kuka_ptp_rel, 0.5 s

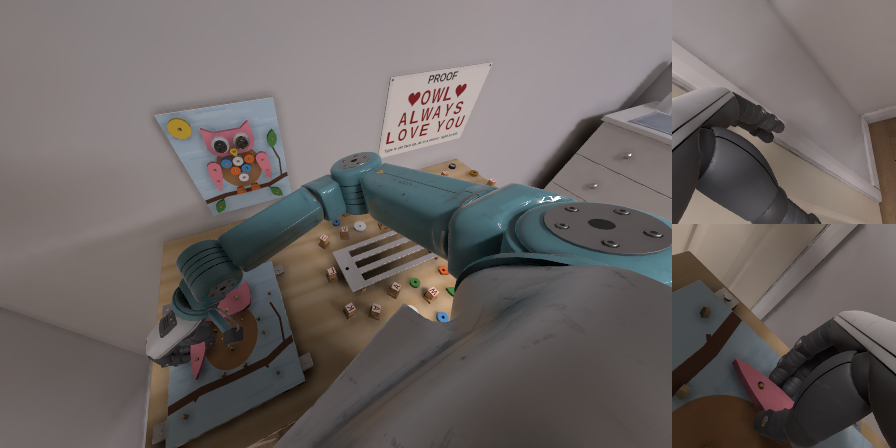R joints 79 19 -93 107 56 -51 20, 400 72 34, 0 0 -100, 29 96 0, 26, tips 15 25 125, 21 66 126, 4 65 126. L joints -20 38 68 142 67 -100 9, 282 468 167, 0 0 -100, -98 -17 0, 96, tips 15 12 123, 21 -106 124, 4 -106 125. Torso joints 262. Base. Head -43 49. Camera 143 -53 514, 48 -45 -75, -68 -73 0

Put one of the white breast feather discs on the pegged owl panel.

R: PTP_REL {A1 3.56, A2 0.38, A3 2.82, A4 2.93, A5 3.92, A6 -3.62, A7 0.87}
R: GRIP(32.5)
R: SET_thumb({thumb_x 0.2, thumb_y -2.4, thumb_z 0.2})
R: SET_index({index_x 0.0, index_y 3.6, index_z 0.1})
R: SET_middle({middle_x 0.0, middle_y 4.6, middle_z 0.2})
